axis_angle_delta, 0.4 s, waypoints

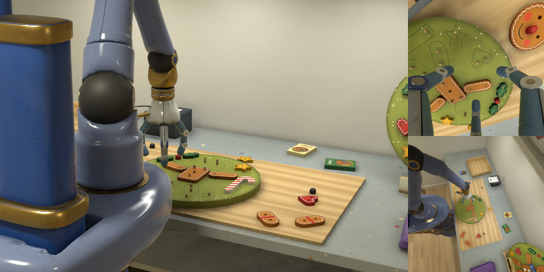R 432 81 79, 0 0 -100, 85 52 0, 88, tips 0 -54 146, 44 25 146, -45 26 146. Base. Camera -1008 -715 650, 86 41 -30, 43 -90 2

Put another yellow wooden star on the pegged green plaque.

position: -2.0 10.8 0.0; rotation: 0.08 0.03 1.00 4.2; gripper: 5.7; thumb: 0.0 1.1 -0.2; index: -1.8 -1.0 -1.3; middle: 1.8 -1.0 -1.2
base: 0.0 0.0 0.0
